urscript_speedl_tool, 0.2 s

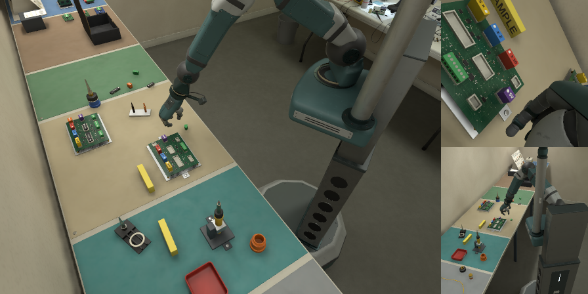R -170 778 823, 6 92 38, -81 27 -52, 14, tips 13 26 124, 17 67 126, 6 44 74. Base. Camera 849, 1 75 66, 100 -1 0

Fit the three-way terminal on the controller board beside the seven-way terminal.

speedl(in_tool([-0.161, -0.063, 0.047, 0.85, 0.59, -0.17]), a=5)
rq_move(216)
set_thumb([0.000, 0.000, 0.000])
set_index([0.000, 0.000, 0.000])
set_middle([0.000, 0.000, 0.000])
set_base([0.000, 0.000, 0.00])
